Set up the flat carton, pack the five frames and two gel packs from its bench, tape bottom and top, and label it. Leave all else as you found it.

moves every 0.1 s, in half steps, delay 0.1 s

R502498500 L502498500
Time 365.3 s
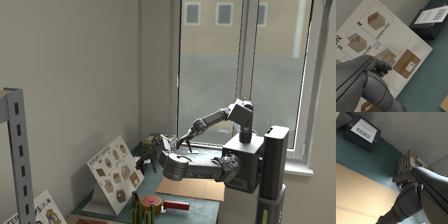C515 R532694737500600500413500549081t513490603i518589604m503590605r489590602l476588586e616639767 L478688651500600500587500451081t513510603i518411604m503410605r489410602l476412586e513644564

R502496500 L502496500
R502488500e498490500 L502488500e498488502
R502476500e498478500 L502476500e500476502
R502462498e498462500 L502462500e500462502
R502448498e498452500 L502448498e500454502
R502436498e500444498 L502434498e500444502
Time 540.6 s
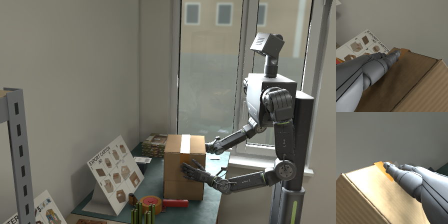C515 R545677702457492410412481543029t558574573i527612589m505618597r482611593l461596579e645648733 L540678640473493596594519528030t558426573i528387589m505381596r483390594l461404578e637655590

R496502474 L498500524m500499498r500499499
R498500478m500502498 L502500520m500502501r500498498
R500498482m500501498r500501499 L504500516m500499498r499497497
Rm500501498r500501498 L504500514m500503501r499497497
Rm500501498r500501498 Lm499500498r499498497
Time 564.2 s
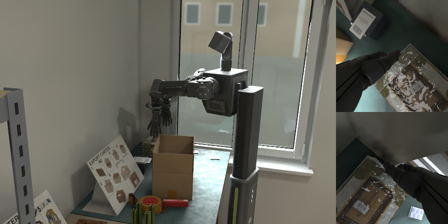C515 R497674818481576438523565573034t558573573i528615587m504624591r482617587l460598575e565587811 L486673785519577561523436573033t558427573i528385586m505377591r482383587l460402576e492589710

hold
hold
L500498494
R500496494
hold
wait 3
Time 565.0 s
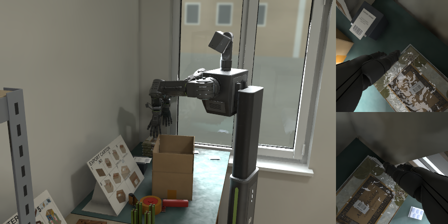C515 R496674818480576439523565573034t558573573i528615587m504624591r482617587l460598575e565587811 L486673785519577561523436573033t558427573i528385586m505377591r482383587l460402576e492589710

R494512498500496500500i500498502m500497503r500497503l501498503 L498514496500496500500i499503503m500503503r500502501l501501501
R486530500500492500500i500499501m500498502r500499501l500498502 L496532496500492500500i500501501m500502502r500500499l500500499e510544500
R482556500500490500500t498501500i500498502m500497503r500497502l501497503 L494558496500492500500t499499500i500502502m500503503r500501501l500501501e520566504
R482574500502490500500t497503499i500496503m500495504r501496503l501497502 L494576496500492500500t497498499i500503503m500504503r500504504l501502502e530582506
R488578496t495504499m500495504r501495504l501497503 L496578498t499500500i500501501m500501501r500503503l501502502e538584510
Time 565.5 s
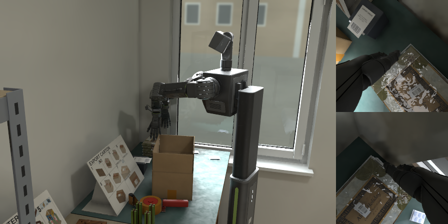C515 R494680818484576437520565574030t557574573i528613589m504620594r482613590l461595579e560595806 L485680785517577562520436574030t557426572i528387589m505380594r482385588l460403577e494597710

R494570492t501499500i500499500m501500500r500500501l500501500 L500570500t500501500e542578514
R500550482r500502499 L504550508m500498499e548562520
R500528474i500502499m500503498 L508530516e550546528
R498512472l499500499 L510514520e548530530
R498504474 L510506516e540522526
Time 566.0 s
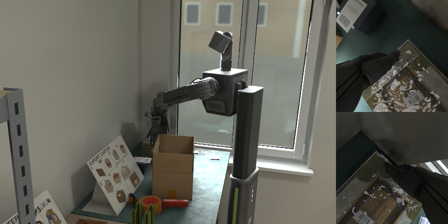C515 R492690816484577438518564574031t557573573i528613589m505621594r482614590l461596579e557604799 L485690788516577562519436574031t557427572i528387589m505379594r482387590l461405578e502608713

L506500510
Rl500501499
Ri500497502r500498502 Li499503502
Rr500497502 Li499503503
R502498492498500500500 Li499504503
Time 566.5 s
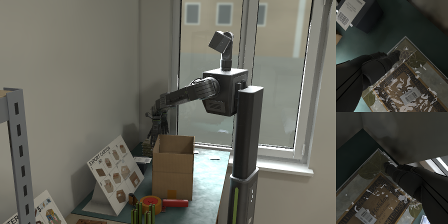C515 R492691815484577438519564575033t558573573i528615587m504621594r482616588l461594580e556604798 L485691789516577561519437575032t557427572i527385587m505379594r482385588l461405578e505609715

Ri499496503r500496503 Lr500503503
Ri499495504m500498501r500496503 Li500505504m500501500
Rr500495504 Lr500504503
R502496490 Lm500502500r500504503
R502496488i500495505m501499501 L504496502i499505505
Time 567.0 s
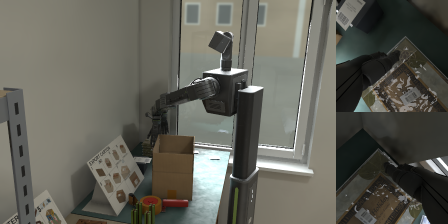C515 R492691815484577438519564575032t558573573i527614587m504621594r482615588l461594580e556604798 L485691789516577561519437575032t557427572i528386587m505379593r482385589l461405578e505609715

R502496484i500494505r500495504 L506496506i499506505r500504504
Rl500501498 Lm499502502r500505504
Ri500493506r500494505 Li500507506m499503503
Li500508506r501507505
Ri500492507m500497502r500493506 Li500508507m500503503r501507506
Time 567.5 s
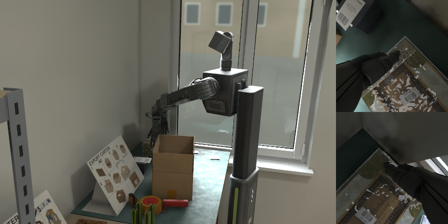C515 R492691814484577438519563575033t558573573i527615587m505622593r482616588l461593581e557603799 L485691789516578561519437575032t557427572i527385587m504379593r482385588l461405578e506609716

Ri500491507r500492507l499502498 Li500509507m500502503
Ri500490507 Li500509507r501507506
R500496488i500490508r500491507 L506494502i500510508r501508506
R500486486i500490508 L506486504r501508507
R500472484m500498502 L506470502i500510508r501508507e482494490
R500448476i499489508r500491507 L506448496i500511508r501509507
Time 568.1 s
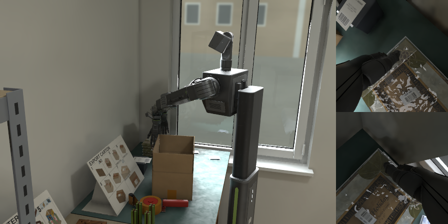C515 R492690815485578439519563575032t558573573i528614588m505621594r482615589l461594580e557602800 L485690789515578561519437576032t557427572i528386588m505379594r482385589l461405578e505609716

R500428464 L506424484r500509506
R498402446l500501498 L504400464i499511508m500502501r500509506
R498386428i500488508m500497502r501490507 L504382446i499511508r500509506
R498374414 L504372434i499512508m500502501
R500368406m500498502r501490507 L506366428m500502501r501509507e424408414
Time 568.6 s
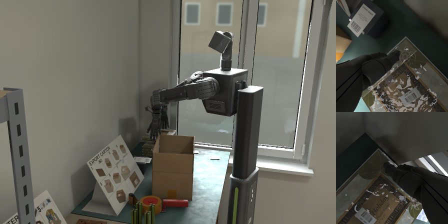C515 R492674809484578439519563576031t558573573i527614588m505620594r482614589l461594580e560584808 L485675783515578561519438576031t557427572i528386588m505379594r482385589l461405578e489598703

R500366404i499488508l500502498 L506364426r501510507e438388424
R500366404r500490507 L506364426e450374426
R500374402 L506372420i499513509r500511508e464380424
R498384396i499487509r500489508l499501498 L506384416m500502502e472386416
R498406384 L504404404e478406406
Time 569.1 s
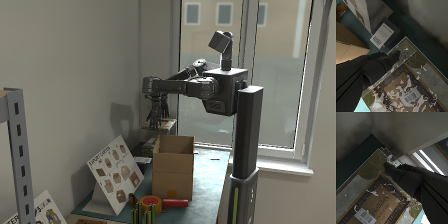C515 R491650793484578440519562576031t558573573i527613588m505620594r482614589l462593581e563565808 L485650768515578561520437575031t557427572i528386588m505380594r482385589l461405578e479575687

R495426372 L504426392i499513510r501511509
R495450356i499487510m499498502r501489508 L503452376i499514510
R495470346l500502498 L501472366r501512509
R497486338i499486510e452496452 L501486358
R497494338m500498501e450508450 L503492360
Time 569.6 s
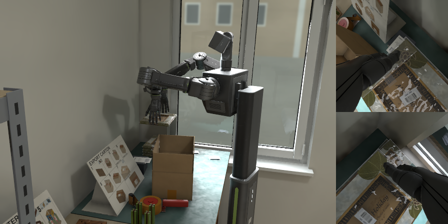C515 R491638770484578440519562576032t558573573i527614589m504621594r482614589l461592581e558557801 L484638744515578561520437575031t557427572i527387589m505380594r482386590l461405578e476565662

R497498356l500502498e452514452 L505496378i499514510
R499498382r501489508e460512458 L508498404
R500498420i500485509l499502498 L508498442i499515510
Rm500499501r501488508 Lr500512508
Rl499502498
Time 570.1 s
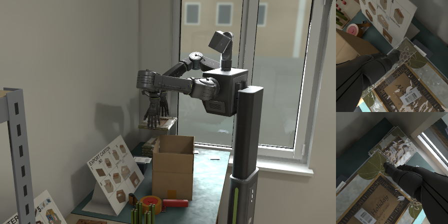C515 R490637748485578440519562576031t558573573i527613588m505620594r482614589l462592582e551558794 L484638722515578561519437575031t557427572i527387589m505380594r482386590l461405578e478566643

Ri499485510
Lm500501501r501512508
hold
Rr501488509l500502498 Li499515509
Ri499484511m500499501
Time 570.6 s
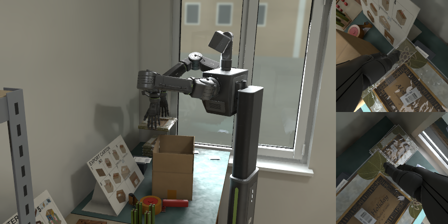C515 R490637747485578439519562576031t558573573i528613588m505620594r482614589l462592582e551558793 L484638721516578560519438576031t557427572i527387589m505380594r482386590l461405578e478566643

Li499516509m501500500 B499501501
Rl499502498 B497502501
Rr500487509 B495502502
Li499516510 B494502503
Ri499483511 Lm499500500 B493503504
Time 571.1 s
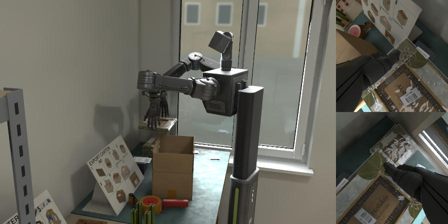C515 R491638745485578439519562576031t558573573i528613588m505621594r482614590l462591582e551558791 L484638720515578560519438576031t557427572i527387588m505380594r482386590l461405578e480566640

Rr501487509l500502498 Li499516511 B492504504
B492505504
Rr501486509 B491505504
Rl499502498 B491505504
Ri499483511l498504496 B491504504
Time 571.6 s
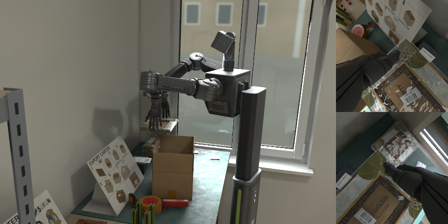C515 R492637739486578439518562576031t558573573i528613589m505620594r482614590l462591583e552558786 L486638713514578561518438576031t557427572i527387589m505379594r482386590l461405578e483566634

B491504504
Rl499504496 B491504505
Ri498483511l500502498 B492504504
Rm501500500r500487508 Li499517511 B493504504
Rm500500499 Lr501513509 B494503503
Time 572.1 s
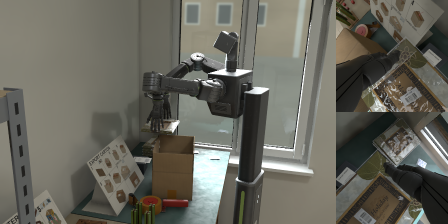C515 R495637734487578439516562576031t558573573i527613589m505620595r482613590l462592581e553558781 L489638707513578561517438576031t557427572i527387588m505379594r482386589l461405578e486566628

Li499518512 B495503502
Rl499502498 B496502502
Rm500501500
hold
Ri499482511r501488509 Li498518511 B499501500
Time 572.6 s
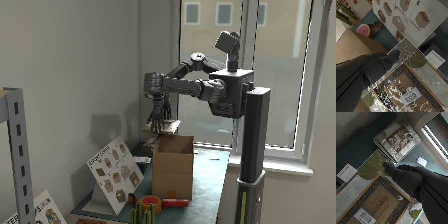C515 R495637731487578439516562577031t558573573i527613589m505621594r481613590l462592582e554558779 L490638704513578561516438577031t557427572i528387589m504379594r482386590l461405578e488566626

R502500488l500502498 B497501501
B496502502
Ri500482511r502487509 B495502502
Rl499502498 B494503503
B493504504
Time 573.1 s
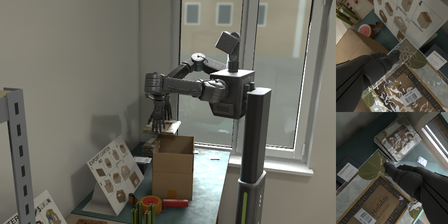C515 R496637729488578439516562577031t558573573i527613589m505621594r482614590l462592582e555558777 L491638702513578561516438577031t557427572i527387589m504380594r482386590l461405578e489566623

B492504504
Rl500502498 B491504504
Rr501487508l500502498 Li499518511 B491505504
Rl500502498 B491505505
Rl499502498 B491505505
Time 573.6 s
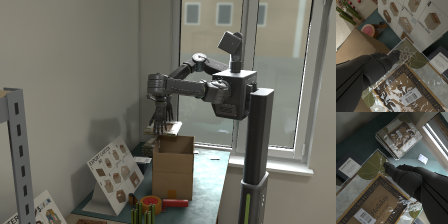C515 R498637723489578439514562577031t558573573i528613589m505621594r483613590l462591582e556558772 L493638696512578561515438577031t557427572i527387589m504380594r482386590l461405578e493566617

Ri498482510r500487508 B491504504
Rl499504496 B491504504
Rl499505496 B492504504
B493504503
Rr501488509l499502498 Li498519511 B495503502
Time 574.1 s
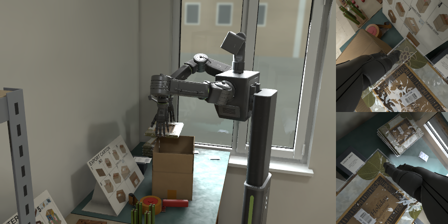C515 R500637717490578439513562577031t558573573i527612589m505621594r482613590l461594581e557558767 L496638690511578561513438577031t557427572i527387589m504380594r482386590l461405578e497566611

Ri499482511l500501498 B496502502
B497501502
Rl500501499
Li499518510
B499501500
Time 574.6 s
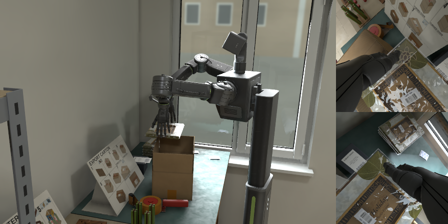C515 R501637714490578439513562577031t558573573i527613588m505621594r482614590l461596578e557558766 L497638688510578561513438577031t557427572i527388589m504380594r482387590l461405578e498566609

B497502501
Ri499481512 B495502502
B494503503
Li498518511r500512508 B493504504
Ri499481512r501487508 B492504504
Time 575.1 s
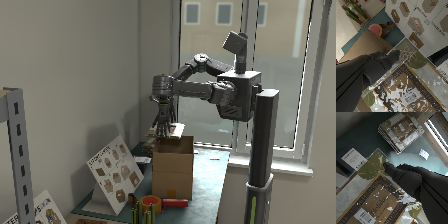C515 R502637712490578438512562577031t558573573i527613589m505621594r482614590l461596578e558558763 L498638685510578561512438577031t557427572i527388589m504380594r482387590l461405578e500566606

B492504504
Ri499481512 B491504504
Lr501512508 B491505505
Li499518512 B490505505
B491505504
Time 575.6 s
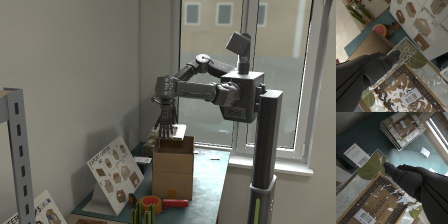C515 R504637706491578438511562577031t558573573i528613589m505621594r482613590l461596578e560558757 L501638679509578561511438578031t557427572i527387589m504380594r481386590l461405578e504566600

B491504504
B492504504
B493503504
B494503503
Lr502512509 B495503502
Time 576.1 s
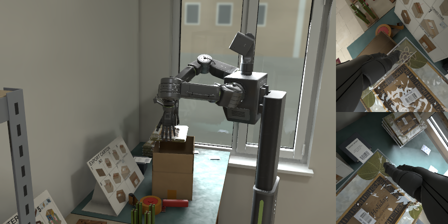C515 R507637700492578438510562578031t558573573i528613589m505621594r482613590l461596578e561558753 L503638673508578562510438578031t557427572i527387589m504380594r482386590l461405578e508566595

B496502502
Ri498481511r500488509 Li499519511 B497501502
hold
Lr501513508
B498501500
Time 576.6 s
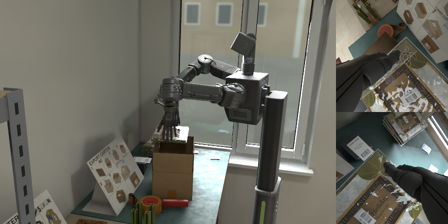C515 R508637698493578438509562578031t558573573i527613589m505621594r482613590l461596578e562558752 L504638671508578562509438578031t557427572i528387589m504380594r482386590l461405578e509566593

Rr501488508 B496502501
Li499519511 B495503502
B494503503
B493504504
B492504504
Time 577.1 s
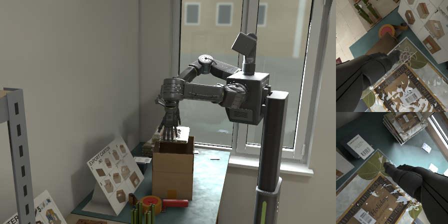C515 R509637695493578438509562578031t558573573i527613589m505621594r482613590l461596578e563558749 L506638669507578562509438578031t557427572i528388589m504380594r482387590l461405578e511566589

B491504504
B490504505
B491505505
Li498518511r500512508 B491505505
Ri499481512 B491505504
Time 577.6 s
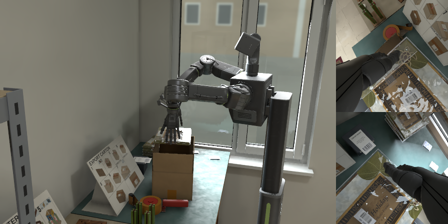C515 R512637689494578438508562578031t558573573i527613589m505621594r482613590l461596578e564558743 L509638662506578562508438578031t557427572i528388589m504380594r482387590l461405578e516566583

Rr502489507 B492504504
B493503503
B494503503
B495503502
B497502502
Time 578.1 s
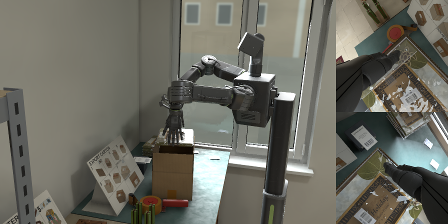C515 R514637684495578438506562578031t558573573i528613589m505621594r483614589l461596578e566558739 L512638658505578562507438578031t557427572i527388589m504380594r482387590l461405578e519566579

Rr501488508 Lr501511508 B498501501
hold
Rr500488508
Ri498480511
hold
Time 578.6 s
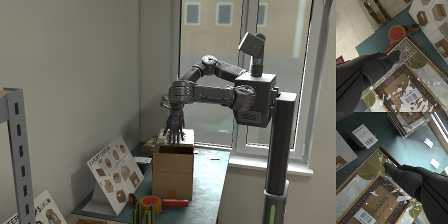C515 R514637683495578438506562578031t558573573i528613589m505621594r482614590l461596578e566558739 L512638657505578562506438578031t557427572i527387589m504380594r482386590l461405578e520566578

hold
Rr501489508
hold
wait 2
R502512490494502500500 L504512514
R500526490i499481512 L502526514506502500500
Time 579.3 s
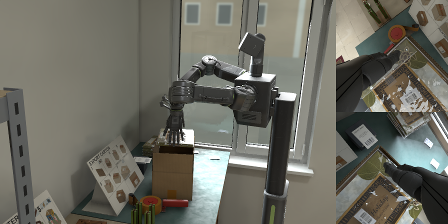C515 R514637683495578438506562578031t558573573i527612589m505621594r482614590l461596578e566558739 L512638657505578562506438578031t557427572i527387589m504380594r482386590l461405578e520566578

R500548490e488552504 L502548514
R502568488e486566504 L502566514i499518512
R502580488494500502500e486572502 L506580514
R504588488e488580502 L506586512
R506590488e488584498 L508588512r501512509
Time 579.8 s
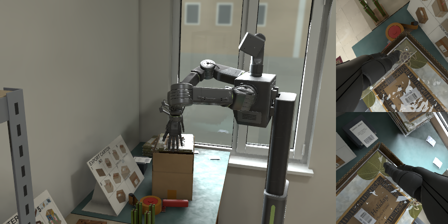C515 R514648684495578438507562578031t558573573i528613589m505621594r482614590l461596578e564568739 L511649657506578562507438578031t557427572i527387589m504380594r482386590l461405578e518572581

R506590486e490582496 L508586512i499518511
R506588486 L508586512i499519511
R504586486i498480512e494576488 L508584512i499518511
R504586486e500582492 L508584512i499518511r501511508
R504586488e500582488 L506584512
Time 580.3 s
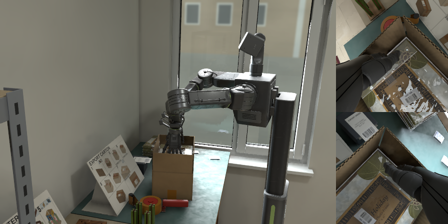C515 R514665684494578438507562578031t558573573i528613589m505621594r482614590l461596578e563582738 L511666657506578562507438578031t557427572i527387589m504380594r482386590l461405578e516580586

R504590488 L508588512
R504596486 L506594512r501511507
R504606486r500488508e508594474 L508604512i499518510
R504612486e512602468 L506610512r501511507e506582530
R506618486r500489508 L506614512r501511507
